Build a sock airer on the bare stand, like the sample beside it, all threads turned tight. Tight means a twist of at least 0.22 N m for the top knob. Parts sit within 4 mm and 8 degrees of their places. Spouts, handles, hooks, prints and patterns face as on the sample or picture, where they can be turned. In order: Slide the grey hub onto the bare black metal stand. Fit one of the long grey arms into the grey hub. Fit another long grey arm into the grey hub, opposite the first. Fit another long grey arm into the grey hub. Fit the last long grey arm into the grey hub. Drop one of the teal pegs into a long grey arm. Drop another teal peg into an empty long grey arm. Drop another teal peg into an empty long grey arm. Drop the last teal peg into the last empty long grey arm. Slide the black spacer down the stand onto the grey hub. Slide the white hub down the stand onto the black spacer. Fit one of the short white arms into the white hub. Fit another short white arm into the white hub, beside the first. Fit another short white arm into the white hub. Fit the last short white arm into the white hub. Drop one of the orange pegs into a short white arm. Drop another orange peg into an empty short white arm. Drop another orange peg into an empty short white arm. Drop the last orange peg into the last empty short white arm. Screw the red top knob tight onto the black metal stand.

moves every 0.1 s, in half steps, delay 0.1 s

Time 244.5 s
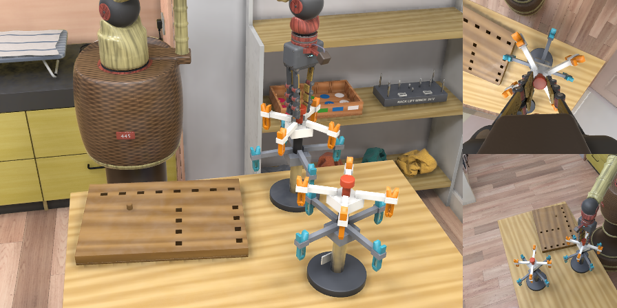C533 R544692611500600500582500557029e468593679

R495500503502612499500
R495500503502612499500
R495500503499614498500
R495500503499614498500
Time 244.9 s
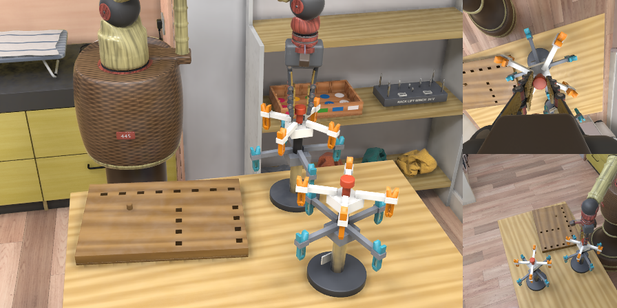C533 R544692611500600500599500486029e468593679

R495500503501614497500
R495500503501614497500
R495500503499614498500
R495500503499612498500
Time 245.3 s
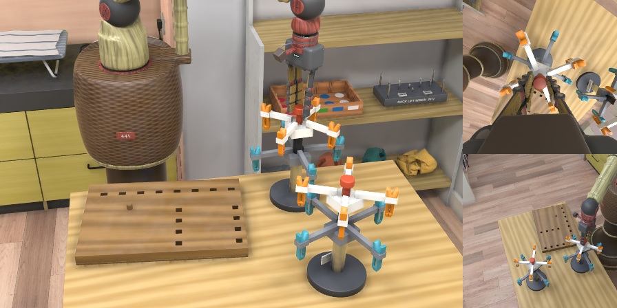C533 R544692611500600500556500417029e468594679

R495500503499612498500
R496500505499614498500
R496500505500614500500
R496500505500614500500
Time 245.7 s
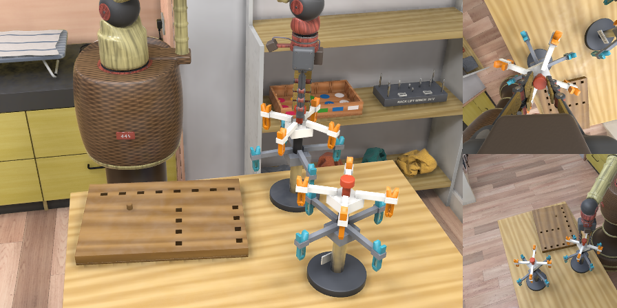C533 R544692611501600500476500403029e468594679

R496500505500614500500
R496500505500614500500
R496500505500614500500
R496500505500612500500
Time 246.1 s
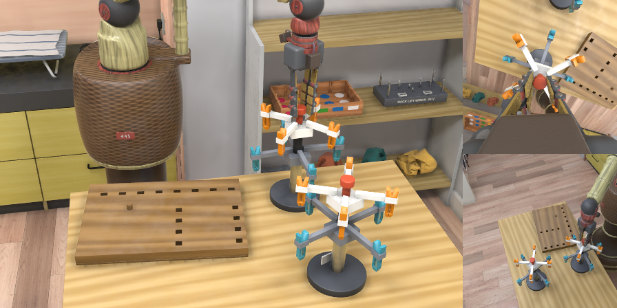C533 R544692611500600500412500453029e468594679

R496500505500612500500
R496500505500614500500
R496500505499614498500
R498500504499614498500
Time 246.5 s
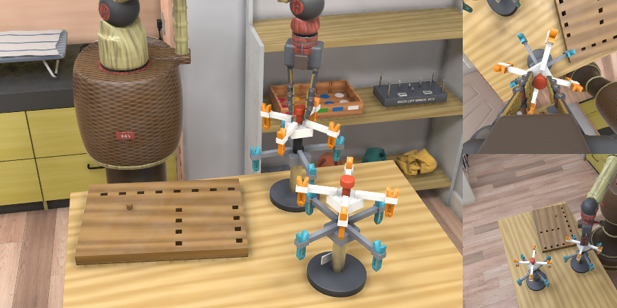C533 R544692611500600500406500533029e468594679

R498500504501614497500
R498498504499614498500
R498498504499612498500
R498498504499612498500
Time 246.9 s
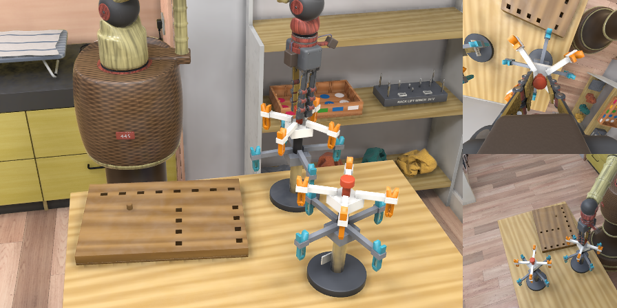C533 R544692611500600500462500592029e468594679

R498498504499614498500
R498498504499606498500
R498498504499566498500
R497498502499526498500
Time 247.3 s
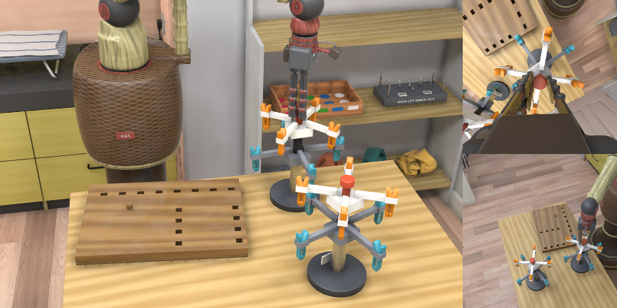C533 R544692611500600500541500591029e468594679

hold
hold
R497498502498500501513
hold
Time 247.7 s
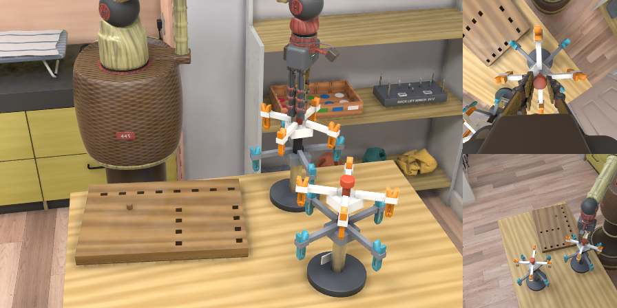C533 R544692611500600500551500586029e468594679

hold
hold
hold
hold
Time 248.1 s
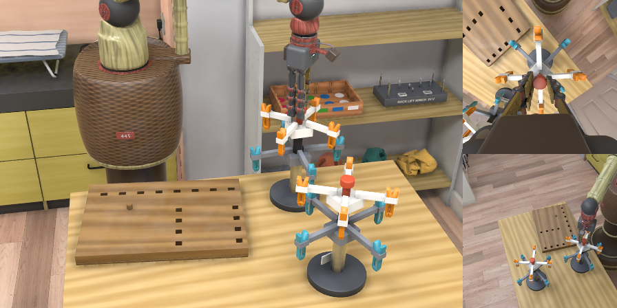C533 R544692611500600500551500586031e468594679

hold
hold
R498496504500492500500
R498496504500454500500
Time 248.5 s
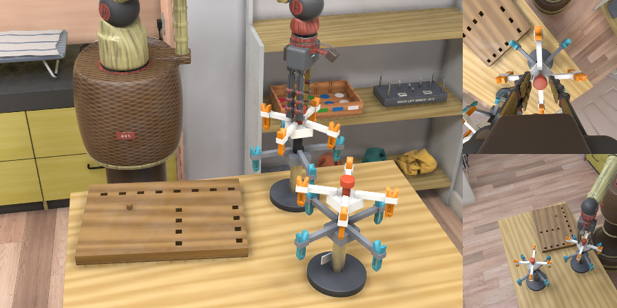C533 R544692611500600500551500586042e468594679

R499496503500412500500
R497496502500394500500
R497496502500390500500
R497496502500390500500
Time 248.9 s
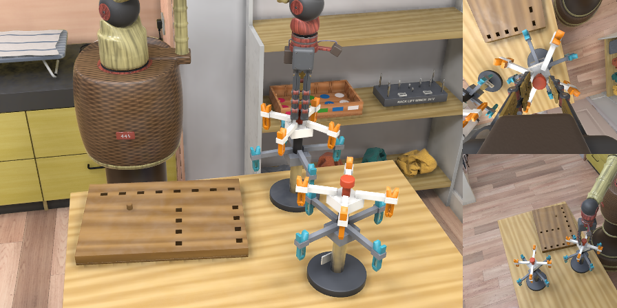C533 R544692611500600500500500600042e468594679

R498496504500390500500
R498496504500390500500
R498496501500390500500
R498496501500390500500
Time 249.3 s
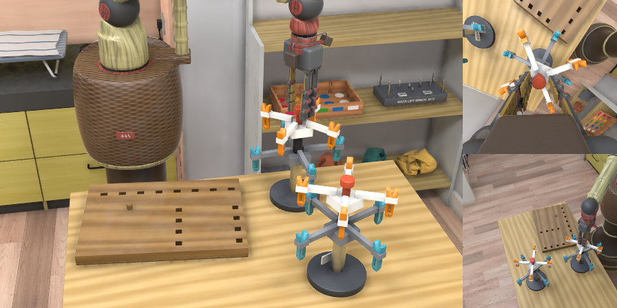C533 R544692611500600500427500568042e468593679

R497496502499390503500
R497496502498390501500
R498494504500390500500
R498494504500390500500
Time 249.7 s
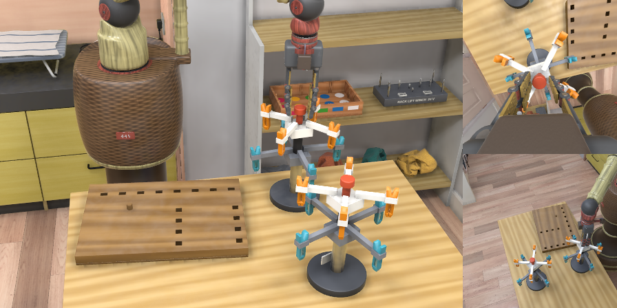C533 R544692611500600500400500493042e468594679

R497496502500390500500
R497498502501390502500
R497496502499388503500
R499496503500388500500
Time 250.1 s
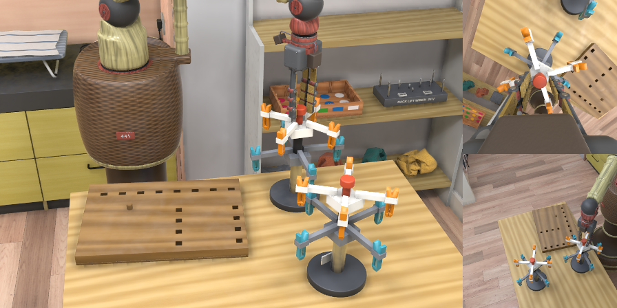C533 R544692611500600500438500422042e468594679

R498494504500390500500
R497496502500390500500
R497496502500390500500
R497496502500390500500
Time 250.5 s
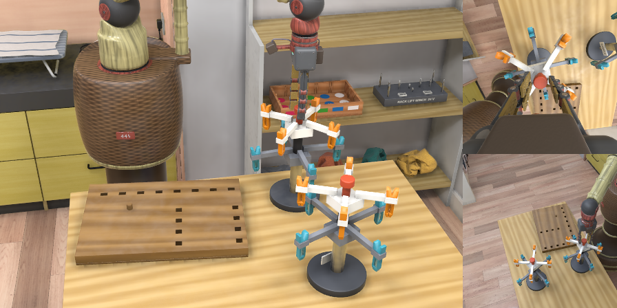C533 R544692611500600500515500401042e468594679

R498496504500390500500
R498496504500390500500
R498496504500390500500
R498494501500390500500
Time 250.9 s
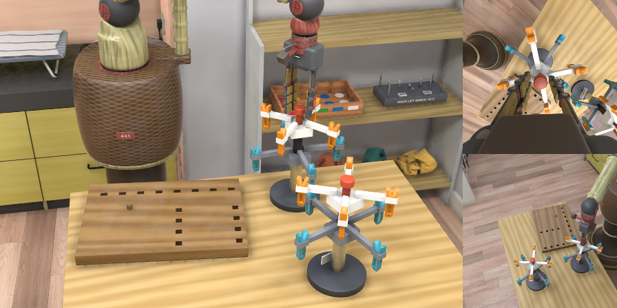C533 R544692611500600500583500444042e468594679

R498496501498390501486
R497496502500390500500
R498496504500398500500
R498494504500436500500
